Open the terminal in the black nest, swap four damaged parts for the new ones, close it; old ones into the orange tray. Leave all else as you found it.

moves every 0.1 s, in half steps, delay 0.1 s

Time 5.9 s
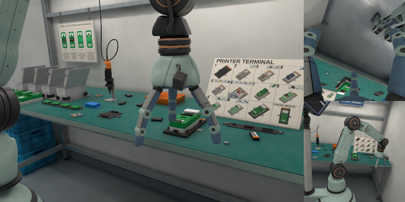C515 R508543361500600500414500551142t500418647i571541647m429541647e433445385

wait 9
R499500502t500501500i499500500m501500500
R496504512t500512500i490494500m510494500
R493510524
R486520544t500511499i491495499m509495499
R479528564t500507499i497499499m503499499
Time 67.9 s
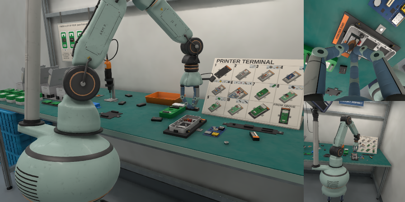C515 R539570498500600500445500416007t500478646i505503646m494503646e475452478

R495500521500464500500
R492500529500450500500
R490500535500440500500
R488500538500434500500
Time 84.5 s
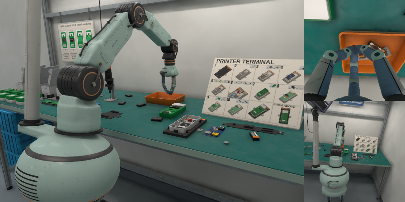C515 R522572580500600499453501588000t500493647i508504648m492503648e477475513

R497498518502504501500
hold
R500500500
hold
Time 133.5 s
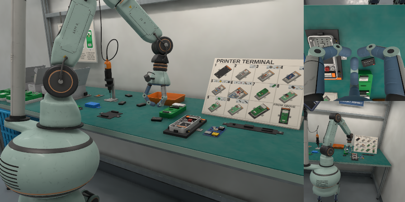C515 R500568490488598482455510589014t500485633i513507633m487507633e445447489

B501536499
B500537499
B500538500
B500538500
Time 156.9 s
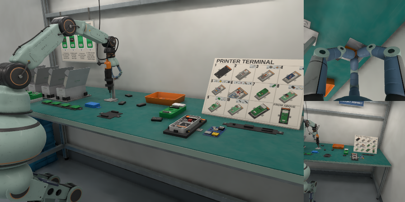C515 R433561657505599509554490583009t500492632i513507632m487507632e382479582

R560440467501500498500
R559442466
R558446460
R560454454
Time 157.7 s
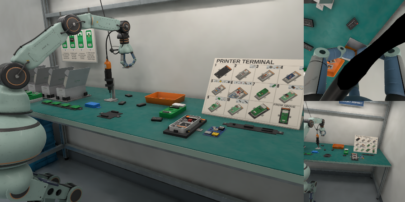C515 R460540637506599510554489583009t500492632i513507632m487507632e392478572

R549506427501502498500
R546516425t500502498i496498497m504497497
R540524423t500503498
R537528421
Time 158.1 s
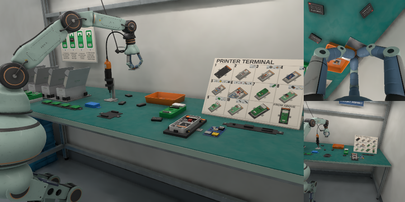C515 R471543621506599510555488583009t500492632i513507632m487507632e396475565

R530530420i495497497m505497497
R526530418i496498497m504497497
R522528417i495497497m505496497
R516528416501500498500t500504497m506496496
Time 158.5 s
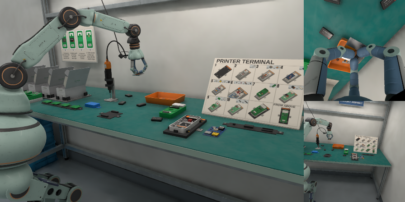C515 R477549603506599510555488583009t500492632i513507632m487507632e398471558

R510526414i494497496
R507526411
R504526412
R499526411
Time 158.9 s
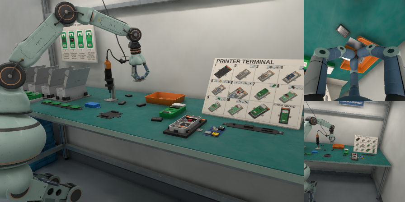C515 R479555585507599510555487582009t500492632i513507632m487507632e397467550

R496528409
R496530406
R490522414m506497496
R486520416501498498500t500503498i495498497m505498497
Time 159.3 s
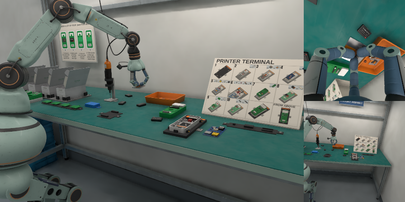C515 R478560565507599510555487582009t500492632i513507632m487507632e396463543

R487520415i496498497
R489520416
R491516427500500500500
R492514443
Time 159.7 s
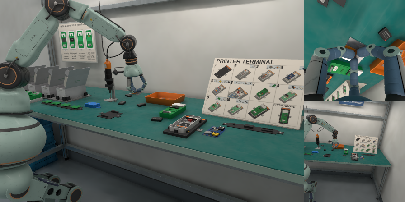C515 R476565546508599511555486583009t500492632i513507632m487507632e395460536

R494510457
R496506470
R498504486
hold
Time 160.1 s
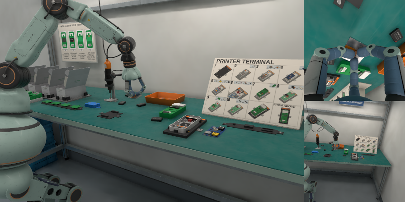C515 R474567538508599512555486583009t500492632i513507632m487507632e396459533

hold
hold
hold
hold
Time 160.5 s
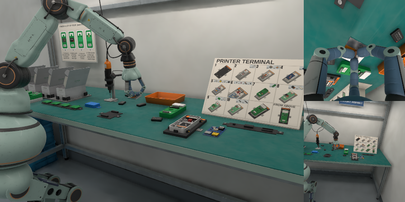C515 R474567538508599511555486583009t500492632i513507632m487507632e396459533

hold
hold
B500498500
B499494500
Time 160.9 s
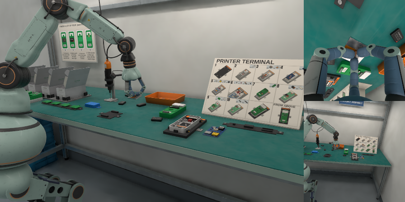C515 R474567538508599511555486583009t500492632i513507632m487507632e396459533

B498489500
B498485500
B498482500
B497479501
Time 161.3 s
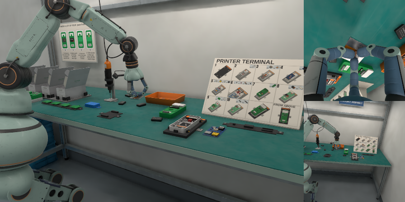C515 R478567534508599511555486583009t500492632i513507632m487507632e399459530

B496476501
B496473500
B496470500
B495467500
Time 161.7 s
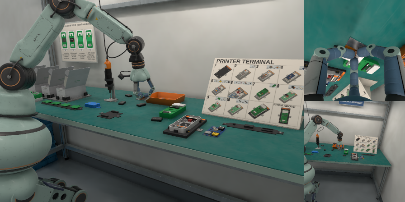C515 R486567527508599511555486583009t500492632i513507632m487507632e407459523

B495466501
B495464501
B494463501
B494462500
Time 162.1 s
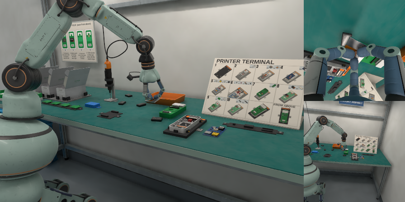C515 R498567517508599511554486583009t500492632i513507632m487507632e418459513

B494463500
B495463500
B495463501
B495464501
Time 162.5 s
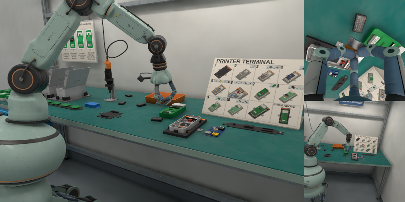C515 R511567506508599511554486583009t500492632i513507632m487507632e430459501

B495466500
B495468500
B495470501
B496472501
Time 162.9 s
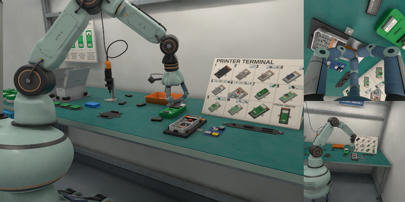C515 R522567496507599511554486583009t500492632i513507632m487507632e442459491

B497475500
B497479500
B497483500
B498487500
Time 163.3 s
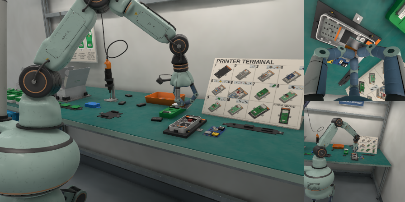C515 R530567489507599511554486583009t500492632i513507632m487507632e450459484

B499490500
B499494500
hold
hold
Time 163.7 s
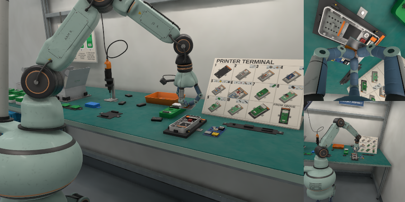C515 R533567486507599511554486583009t500492632i513507632m487507632e454459481

hold
hold
hold
hold
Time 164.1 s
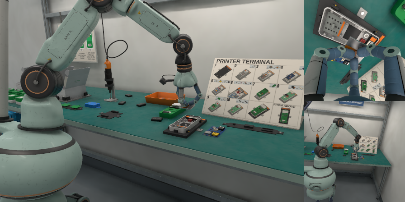C515 R532567487507599511554486583009t500492632i513507632m487507632e454459481

hold
R500508500
R497518500
R496532502
R496542502
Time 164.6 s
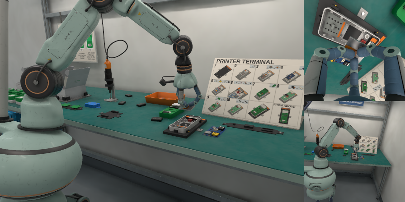C515 R532569487507599511554486583009t500492632i513507632m487507632e454460481

R494546501500502500500
R494544501
R496536499
R497522500
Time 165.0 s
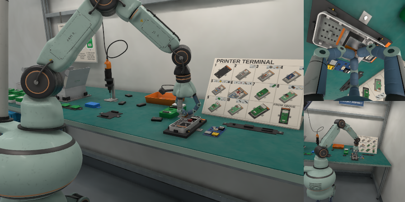C515 R531578487508599511555486583009t500492632i513507632m487507632e458463481

R500510500
R500504500
hold
hold
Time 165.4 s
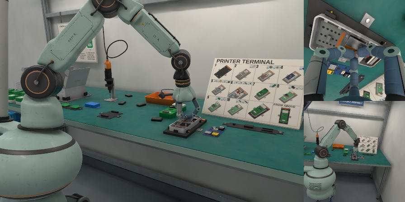C515 R531582487508599511555486583009t500492632i513507632m487507632e459464481

R500502500
R502506501
R502508501
R502510501
R502510501
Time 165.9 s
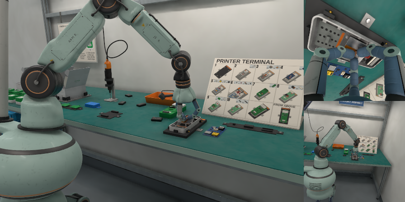C515 R531583487508599511555486582009t500492632i513507632m487507632e460465482

R502510501
R500510500i495499498m504497497
R498510499
R500510500
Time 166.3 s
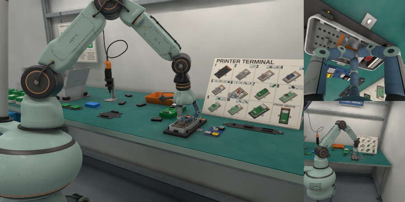C515 R531585487508599511555486583009t500492632i513507632m487507632e461466482

R500510500
R500508500
hold
R500500500i495497496m506496496
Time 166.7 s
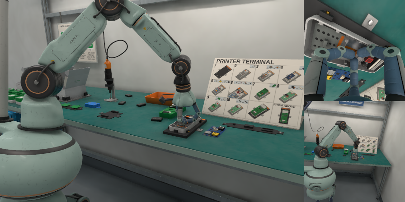C515 R531587487508599511555486583009t500493632i513508632m487507632e462467482

hold
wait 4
Rt500502499i497498498m503498498
Rt500501500i499500500m501500500
Rt500498500i502501500m498501500
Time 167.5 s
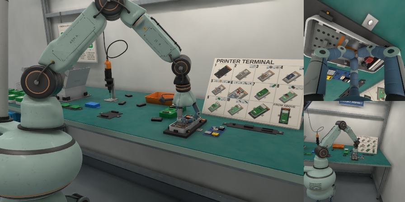C515 R531587487508599511555486582009t500492632i513508632m487507632e462467482

Rt500496500i503502500m497502500
hold
Rm500499500
Ri502501500m501499500
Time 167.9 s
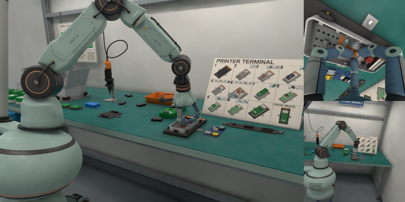C515 R531587487508599511555486582015t500489632i515509632m484509632e462467482

hold
Ri500499500
Ri497498500m501500500
R500498500
R500492500
R500480500t500496500
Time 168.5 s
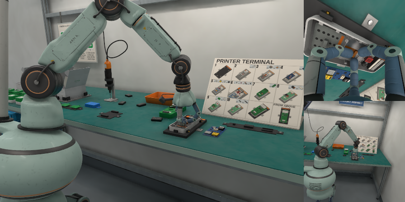C515 R531586487508599511555486583013t500489632i514508632m486508632e462466482

R500466500
R500458500
R500460500i501500500
R500472500
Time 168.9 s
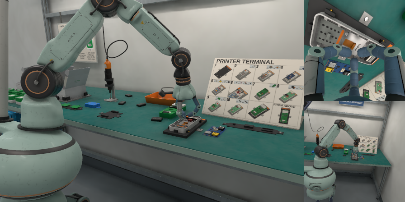C515 R531579487508599511555486582015t500485632i513508632m486508632e459463481

R500486500
hold
hold
R507500497498490499500t500495500i503502500m496502500
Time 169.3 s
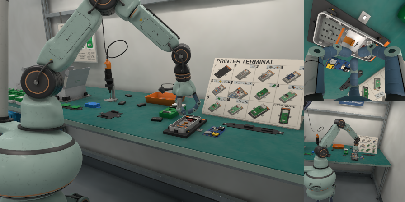C515 R531576487508599511555486582016t500485632i514508632m486508632e457462481

R515500493497478498500
R525500489494462498500m497502500
R535500486492446497500
R547500482491430499500
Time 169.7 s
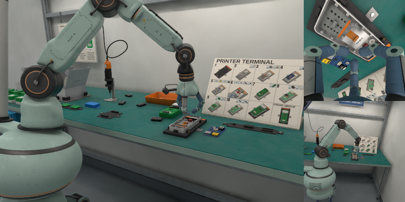C515 R535576485507599510535489593023t500480632i517510632m483510632e459464481

R552500478490420497500
R555502478490416497500t500500501
R555502478491416499500
R555504478491416499500
